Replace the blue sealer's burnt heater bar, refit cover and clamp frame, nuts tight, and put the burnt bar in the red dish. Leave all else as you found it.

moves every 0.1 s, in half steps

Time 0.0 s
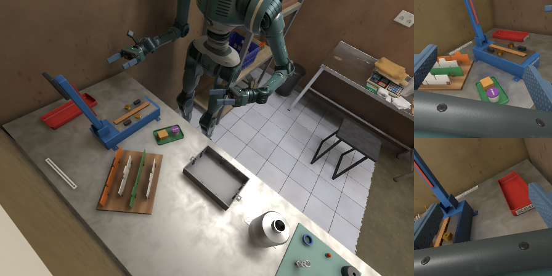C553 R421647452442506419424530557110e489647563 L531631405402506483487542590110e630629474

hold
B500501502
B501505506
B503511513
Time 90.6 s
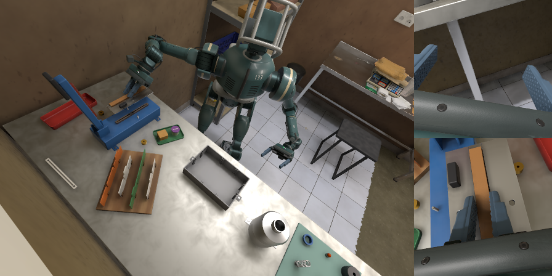C553 R439661421452564441422500563018e456655520 L628706377420506441448542575110e684703484

R467498572
R467502570
R471516563
R476534554e543538545
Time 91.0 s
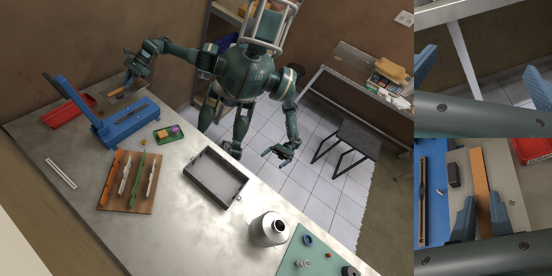C553 R432663435452565441422500563018e465662532 L628706377420506441448542575110e684703484

R481554540
R490566524
R496572513
R500572508e530518521
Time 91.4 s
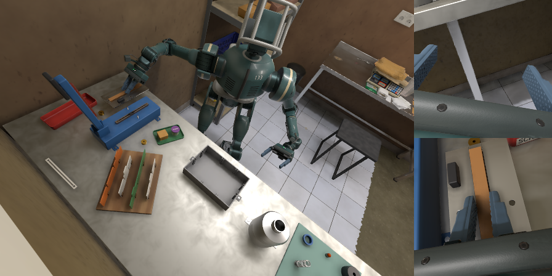C553 R430678440451565441423500563018e474668540 L628706377420506441448542575110e685704484

R501558504
R500540502
R500526500
R500518500
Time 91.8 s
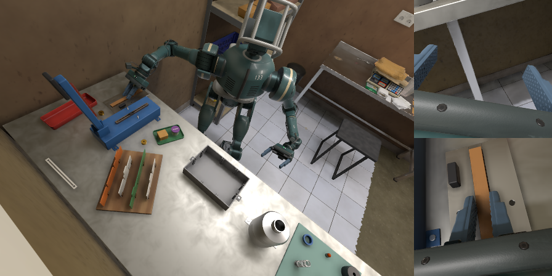C553 R430687440452565441422500563018e477670542 L628706377420506441448542575110e684704484

R502510500
R500504502500500500510
R500502500
R500502500
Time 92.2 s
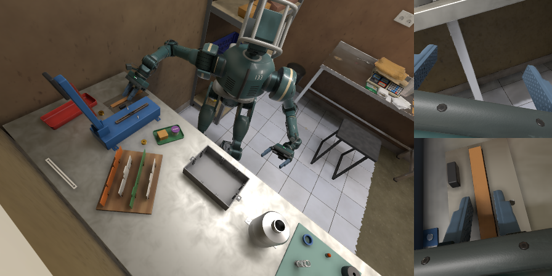C553 R430688440452565441422500563028e478670543 L628706377420506441448542575110e684704484

hold
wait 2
R500488500
R500474500
R501448496e484496489
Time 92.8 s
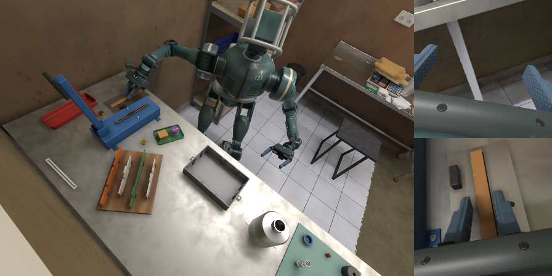C553 R430686440452565441422500563028e477670542 L628706377420506441448542575110e684704484

R504428489e471492479
R511416471e452478462
R519422451e439464447
R527440428e432454432
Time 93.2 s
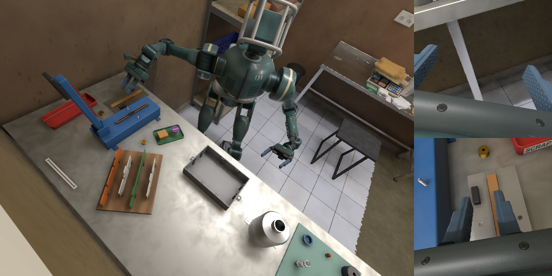C553 R432669434452565441422500563028e467665534 L628706377420506441448542575110e685704484

R533466410e435450425
R536486403e441448418
R536496403
R535502410
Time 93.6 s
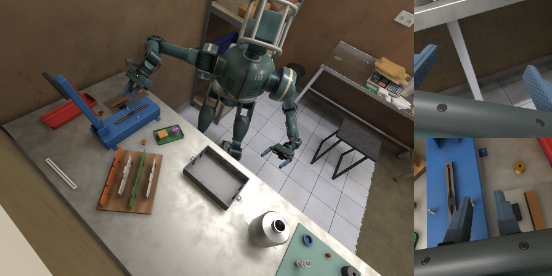C553 R439664417452565441423500563028e455654517 L628706377420506441448542575110e685704484

R531506421500500498497
R520508447
R513512471
R504508489
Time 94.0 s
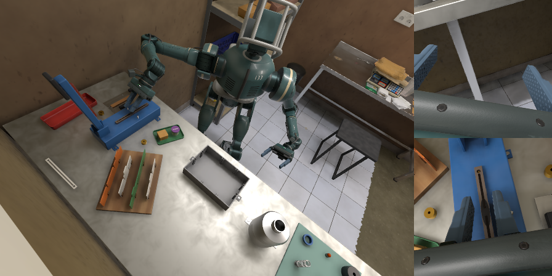C553 R444666402452565441423500564025e451647505 L628706377420506441448542575110e685704484

hold
R500500500
hold
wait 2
R498508500498500502497
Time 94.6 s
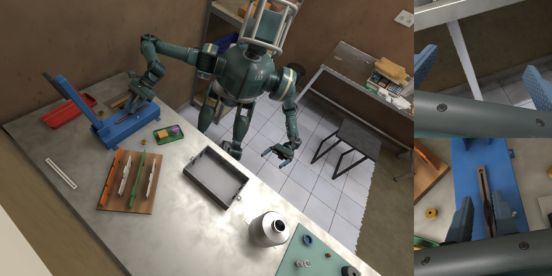C553 R445666402452565441423500563025e450647505 L628706377420506441448542575110e685704484

R498516502
R498522502
R500522500
R500524500
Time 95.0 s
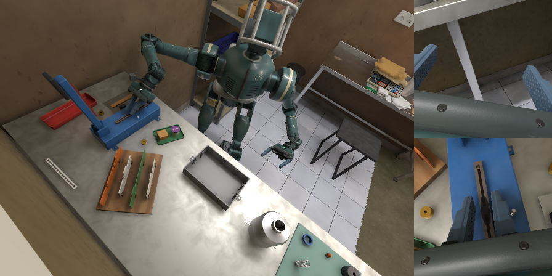C553 R444670402451564440423500563022e451648506 L628706377420506441448542575110e685704484

R500520500
R500510500
R500504500
hold
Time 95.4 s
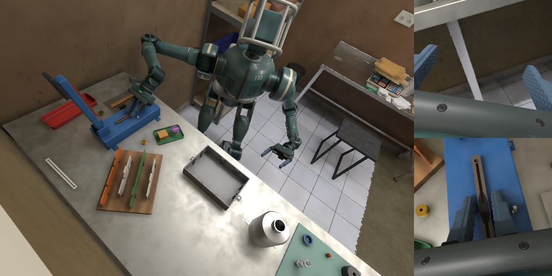C553 R444673402451564440423500563022e451648507 L628706377420506441448542575110e685704484

R500500500500498500494
hold
hold
hold
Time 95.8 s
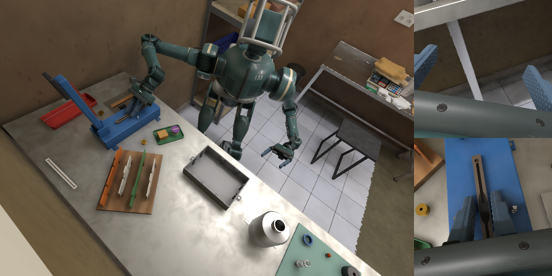C553 R444673402452564440422500563017e451648507 L628706377420506441448542575110e685704484

hold
R500500500500502500494
hold
R500500500500500502496
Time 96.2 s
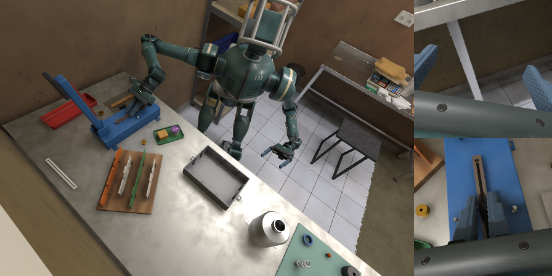C553 R444673402451564440423500563013e451648507 L628706377420506441448542575110e685704484

hold
R500500500500500500496
hold
R500500500500500500500
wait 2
R500488500 L500486500
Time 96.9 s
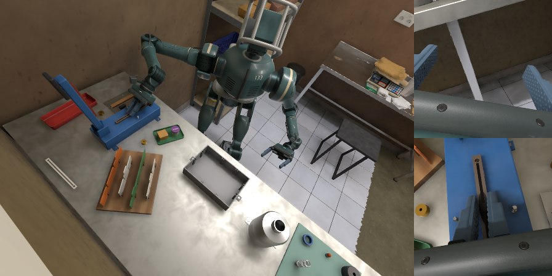C553 R444673402451564440422500563012e451648507 L628706377420506441448542575110e685704484

R498476500 L500470500
R493464503 L498448500
R482460510 L498430500
R456460525 L498420500
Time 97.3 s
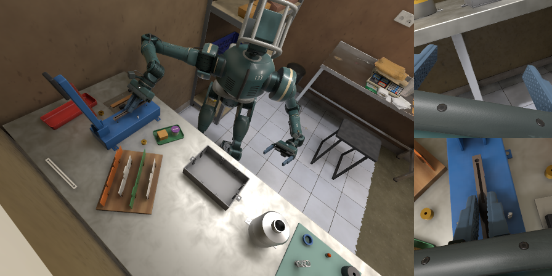C553 R443666403451564441422500563012e451648507 L628696377420506441448542575110e690700482

R430466540e513522536 L498416500
R416490549500502500500e517532548 L498418500
R413516554e522536549 L498418500
R411534558500502500500 L498416500
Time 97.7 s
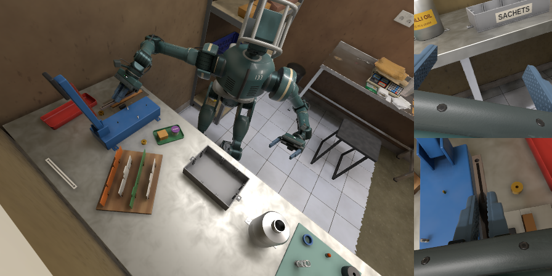C553 R426664412451564441423500564012e454654516 L628678377420507441448542575110e698692478

R414542560 L496416501
R415538557500502500500 L498420500
R415534557 L498424500
R419524554500502500500e514516520 L498440500498502502500
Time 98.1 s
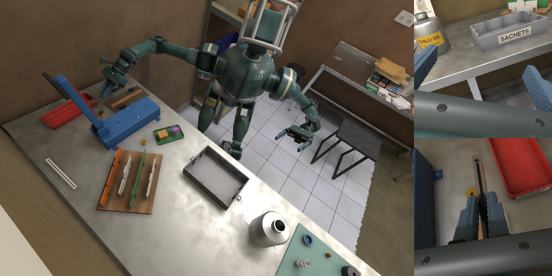C553 R408672425451565441423500564012e459658525 L628661377420507441448542575110e705683472

R426518549 L500460500
R447514533 L500480500
R469512520 L500494500
R487508509
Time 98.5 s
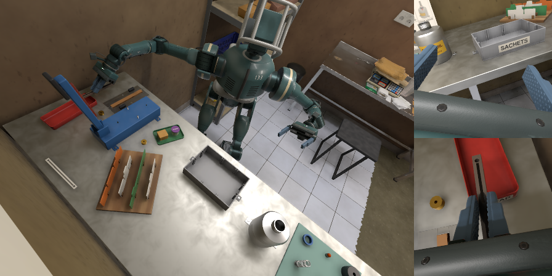C553 R396675432451565441424500565012e461660527 L627656377419506441449542575110e706681469

hold
hold
hold
B503498500
B513493500
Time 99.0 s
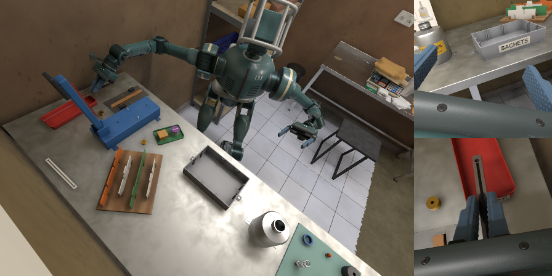C553 R395676433451565442424500565012e460660527 L628656377419506441448542575110e706682469

B527486500
B540480500
B548476500
B551475500
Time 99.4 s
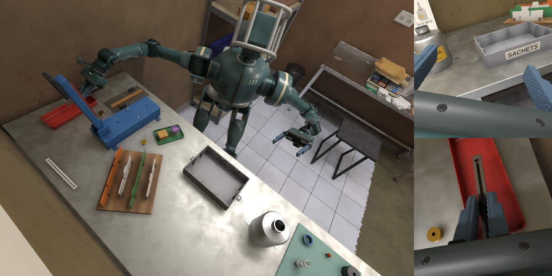C553 R386676422451565442424500565012e450660514 L619656366419506441448542575110e695682456

B549476501
B541480501
B529485500
B515492500
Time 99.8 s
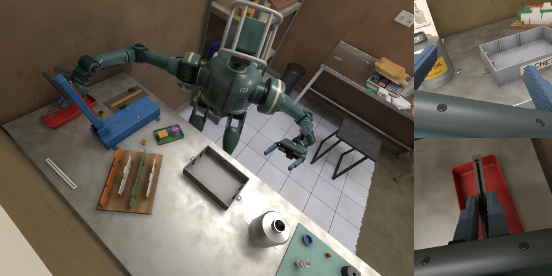C553 R372676403451565442424500565012e437660498 L604656348419506441448542575110e683682441

hold
hold
hold
hold
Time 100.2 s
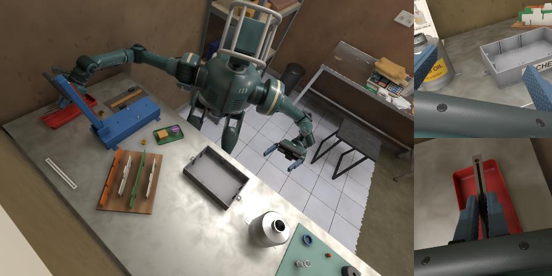C553 R371676403451565442424500565012e436660497 L604656348419506441448542575110e682682440

hold
hold
R503506506
R506516509
R509530513500500502500
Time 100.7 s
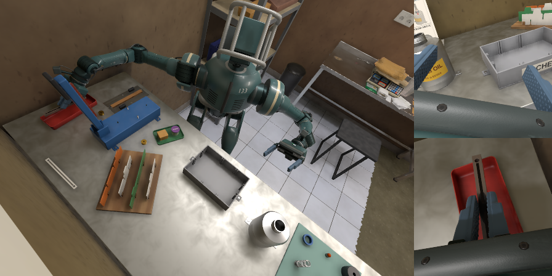C553 R372677404451565442424500565012e437660498 L604656348419506441448542575110e682682440

R507540513
R506538509
R503530504
R500522500
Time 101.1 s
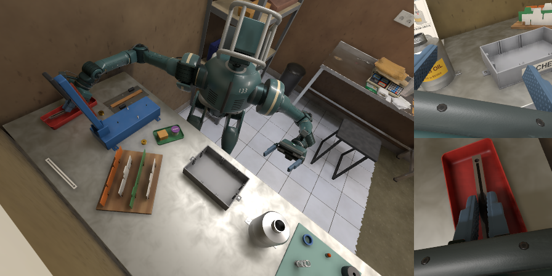C553 R373685405450564442424499565012e439661501 L603656348419506441448542575110e682682440

R498516500
R500510500
R500506500500500500510
R500502500500500500509
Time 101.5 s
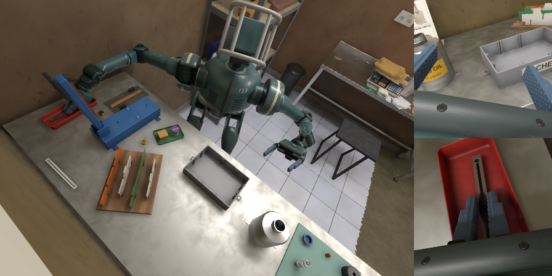C553 R373687405450564442424500565013e439661501 L603656348419506441448542575110e682682440

hold
hold
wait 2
R500488500e499508496
R502474498
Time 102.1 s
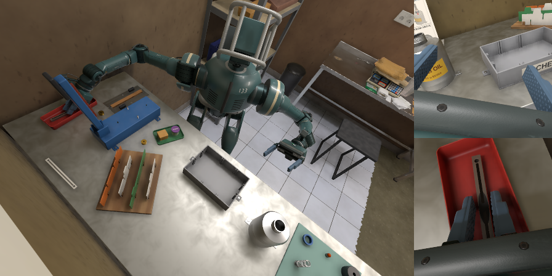C553 R373687405450564442424499565021e439662501 L603656348419506441448542575110e682682440

R504458489498496500500
R509454474500490500504
R518462446500480500500
R529474417500470500500
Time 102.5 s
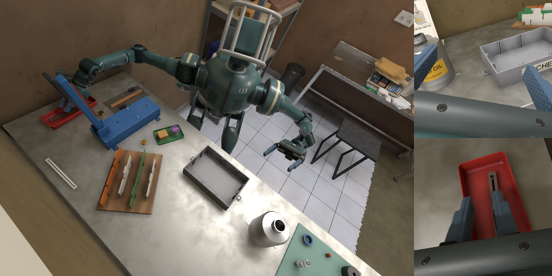C553 R375678399455564438419500558025e436659497 L604656348419506441448542575110e682682440

R532486404500464500500
R532492400500462500505
R530498403500462500500
R528504405500462500503
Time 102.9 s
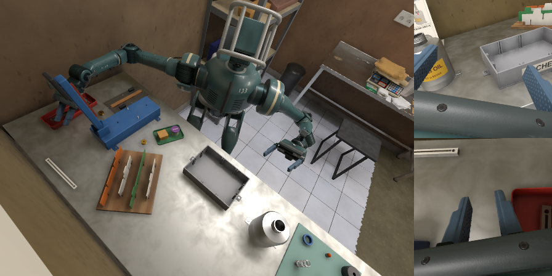C553 R382676379474564428406500534030e429653485 L603656348419506441448542575110e682682440

R526508405498462500500
R526512403498464500503
R530510403500464500500
R533508398500462500503
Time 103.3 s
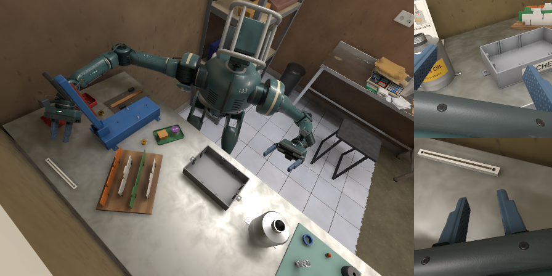C553 R388678358494564424400500507036e425645467 L603656348419506441448542575110e682682440

R535506399500462500500e499460388
R538504401500464500500e508468386
R539498405498466502500e514486385
R537504417500470500500
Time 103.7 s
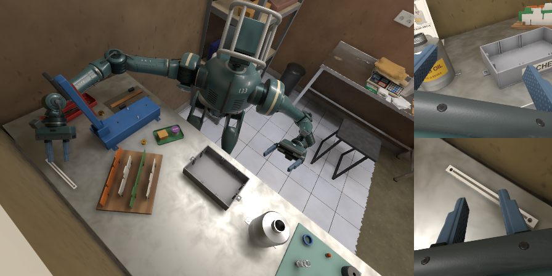C553 R396679337515564425402500480039e426639443 L604656348419506441448542575110e682682440

R525506442500480500500
R514508465500488500503
R505506485
hold
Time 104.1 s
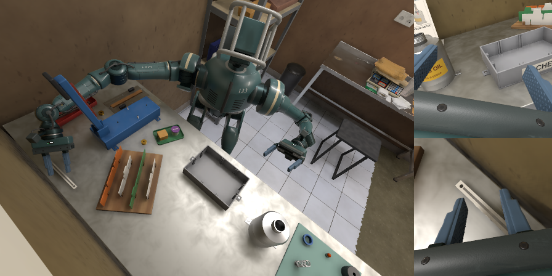C553 R400681328524565427405500469042e429640430 L603656348419506441448542575110e682682440

hold
hold
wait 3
R502508498498498500497
R504516497498496500496
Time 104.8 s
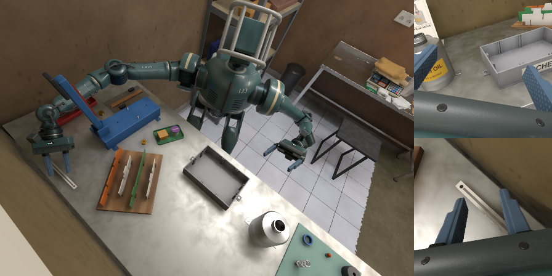C553 R400681328523564427405500469039e429641430 L604656348419506441448542575110e682682440

R503520495
R503520495
R502522498
R502522500
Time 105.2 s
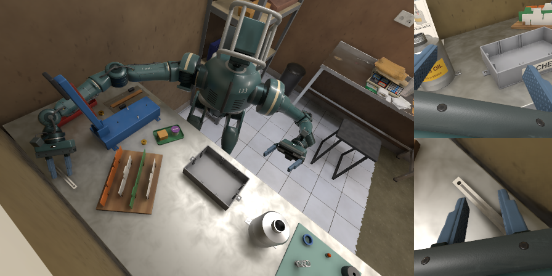C553 R401685327524564427405500468038e430643429 L604656348419506441448542575110e682682440

R500520500
R500514500
R500508500
hold
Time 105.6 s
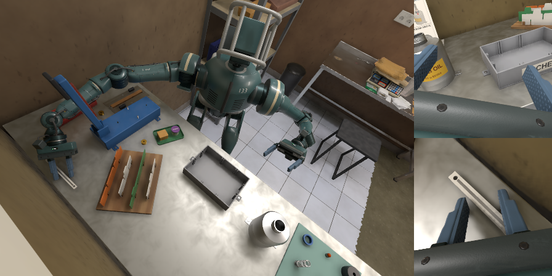C553 R401689327524564427405500468038e430644429 L603656348419506441448542575110e682682440

hold
R500500500500500500497
R500500500500500500496
hold
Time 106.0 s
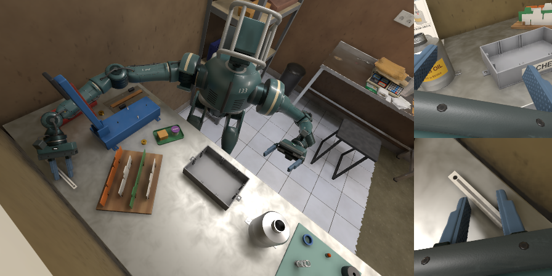C553 R401689327524564427405500468034e430644429 L603656348419506441448542575110e682682440

R500500500500500500497
hold
R500500500500500500497
hold
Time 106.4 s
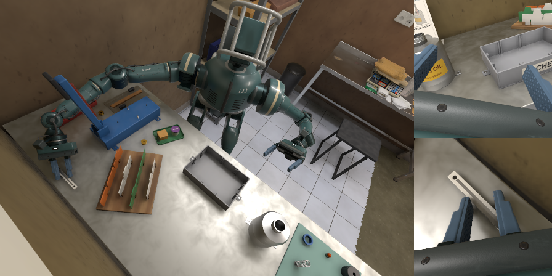C553 R401689327524564427405500468028e430644429 L603656348419506441448542575110e682682440

R500500500500500500497
hold
R500500500500500500497
hold
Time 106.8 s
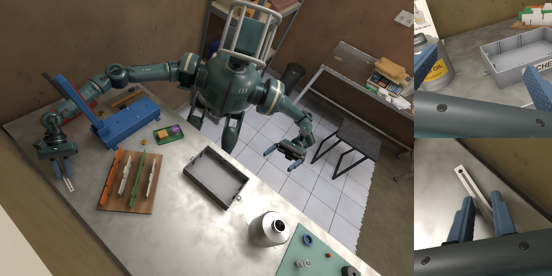C553 R401689327524564427405500468022e430644429 L603656348419506441448542575110e682682440

R500500500500500500497
hold
R500500500500500500497
hold
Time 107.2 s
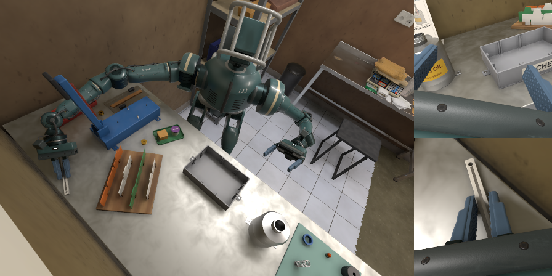C553 R401689327524564427405500468016e430644429 L603656348419506441448542575110e682682440

R500500500500500500497
hold
R500500500500500500497
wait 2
R500500500500500500496
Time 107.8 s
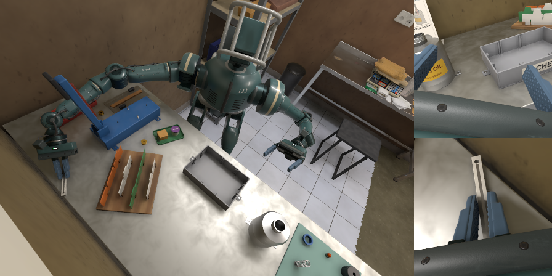C553 R401689327524564427405500468013e430644429 L603656348419506441448542575110e682682440

R497500507500500500509
R495500515
R492500522
R492500524
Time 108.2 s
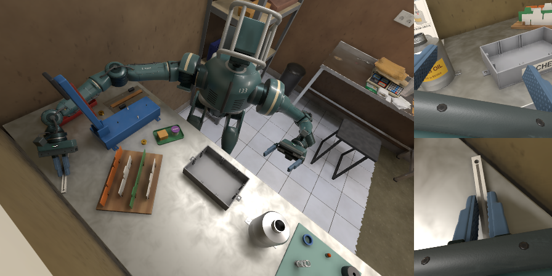C553 R399689330524564427405500468013e429644432 L603656348419506441448542575110e682682440

R492500524
R490500524
R492500522
R494500520
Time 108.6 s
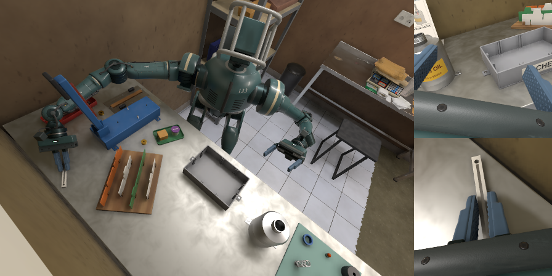C553 R398689335524564427405500468013e427644436 L603656348419506441448542575110e682682440

R498500511
R499500504
hold
hold
R500500500500500500504
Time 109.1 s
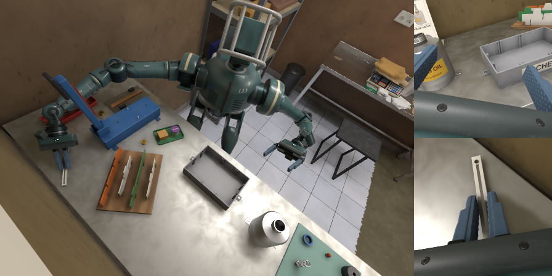C553 R398689336524564427405500468013e427644438 L603656348419506441448542575110e682682440

R500498500
R500490500
R497478505
R489468527500504500500
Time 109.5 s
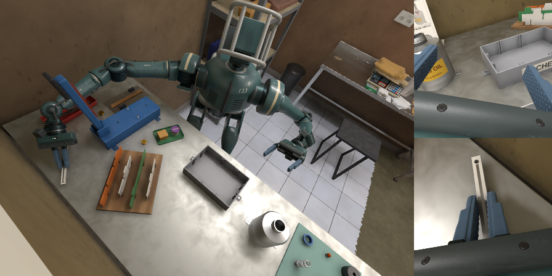C553 R397686337524564427405500468012e426643438 L603656348419506441448542575110e682682440

R479464551500508500500
R470460577500516500500
R471464593500522500500
R481468600500528498500
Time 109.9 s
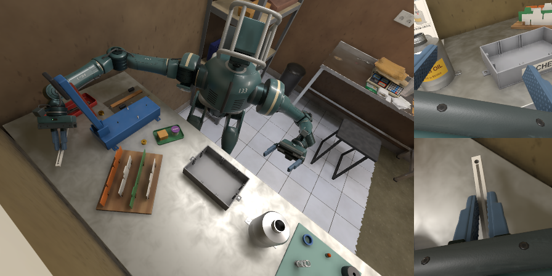C553 R392679351516564425402499479012e424642456 L603656348419506441448542575110e682682440

R490472596502534498500
R504476585502536500500
R516478580500538500500e525548595
R527478576500538498500e529548588
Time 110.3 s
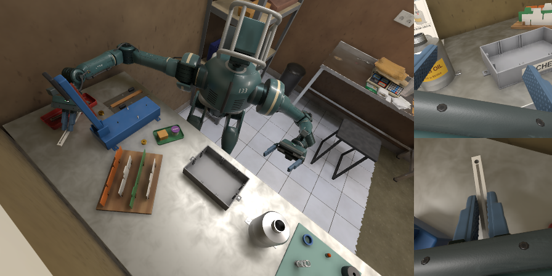C553 R392673371495564423400499506012e427650480 L603656348419506441448542575110e682682440

R536478570500536498500
R545478575502536500500
R552476580502536500500
R554476579502532500500e538526558
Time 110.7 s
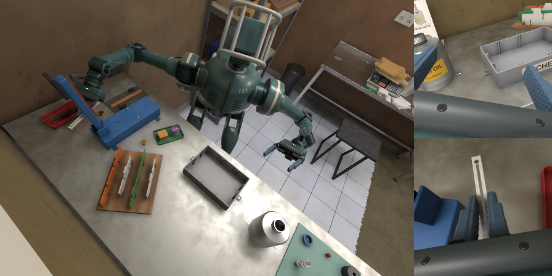C553 R402668389472564428406500535012e435657496 L603656348419506441448542575110e682682440

R548480570502526498500e536530550
R533492553502518498500
R519500533502510500500
R509504515
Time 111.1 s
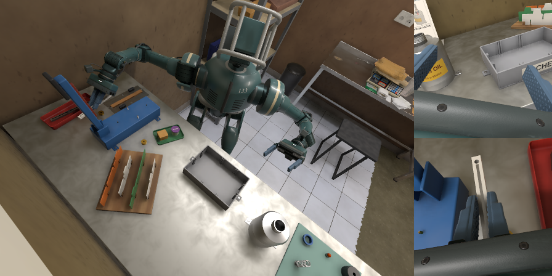C553 R408666399464564432411500546012e441661504 L603656348419506441448542575110e682682440

hold
hold
R500502498
B499501500
B492504500
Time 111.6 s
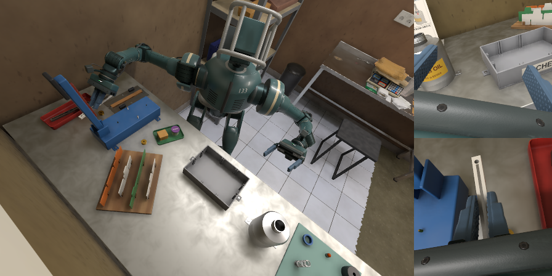C553 R408666399465564432411500546012e442661504 L603656348419506441448542575110e682682440

B479510500
B466517500
R503496504498500500500 B455523499
B449526499
